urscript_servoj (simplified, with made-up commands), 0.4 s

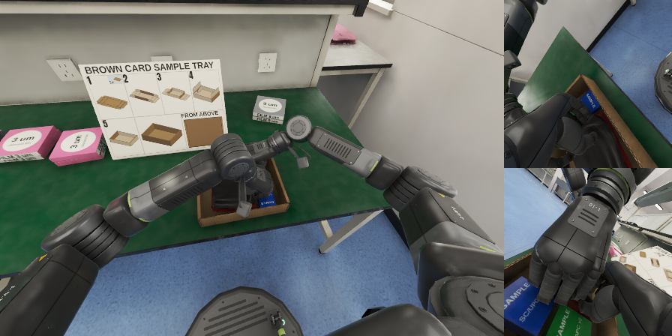R joints 59 48 -57 93 109 -60 -60, 492 -130 42, 2 29 -96, 7 95 29, 20, tips 15 29 124, 21 64 125, 4 65 125, -13 65 122, -28 67 109. L joints 68 2 -70 95 54 -85 -17, 417 -126 42, 22 24 -95, 7 96 26, 20, tips 15 -29 124, 21 -64 125, 4 -65 125, -13 -65 121, -27 -67 109. Torso joints 189. Base. Head -17 43. Camera 149 -27 535, 58 -22 -78, -29 -96 4
right: servoj([1.0384, 0.8333, -0.9896, 1.6278, 1.9049, -1.0427, -1.0462])
right: rq_move(201)
right: set_thumb([0.015, 0.029, 0.124])
right: set_index([0.021, 0.064, 0.125])
right: set_middle([0.004, 0.065, 0.125])
right: set_ring([-0.013, 0.065, 0.122])
right: set_little([-0.028, 0.067, 0.109])
left: servoj([1.1874, 0.0271, -1.2212, 1.6608, 0.9435, -1.4807, -0.2978])
left: rq_move(202)
left: set_thumb([0.015, -0.029, 0.124])
left: set_index([0.021, -0.064, 0.125])
left: set_middle([0.004, -0.065, 0.125])
left: set_ring([-0.013, -0.065, 0.121])
left: set_little([-0.027, -0.067, 0.109])
set_torso([0.189])
set_base([0.000, 0.000, 0.0000])
set_head([-0.3010, 0.7503])

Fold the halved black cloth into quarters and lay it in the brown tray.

right: servoj([1.0448, 0.8371, -0.9864, 1.6343, 1.9065, -1.0480, -1.0371])
right: rq_move(192)
right: set_thumb([0.015, 0.028, 0.124])
right: set_index([0.021, 0.066, 0.125])
right: set_middle([0.004, 0.067, 0.125])
right: set_ring([-0.013, 0.067, 0.122])
right: set_little([-0.028, 0.069, 0.109])
left: servoj([1.1934, 0.0242, -1.2170, 1.6625, 0.9481, -1.4877, -0.2948])
left: rq_move(192)
left: set_thumb([0.015, -0.027, 0.124])
left: set_index([0.021, -0.066, 0.125])
left: set_middle([0.004, -0.067, 0.125])
left: set_ring([-0.013, -0.067, 0.122])
left: set_little([-0.027, -0.068, 0.109])
set_head([-0.3027, 0.7498])
